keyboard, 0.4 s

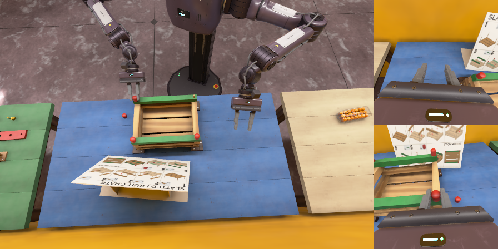R -260 828 449, 4 54 -84, -100 0 -5, 22. L 226 750 268, -6 57 -82, -100 0 8, 46. Base. Camera 975, -1 94 35, 100 1 0

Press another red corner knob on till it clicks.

R> a1 r6 s1 x22 L> f1 s1
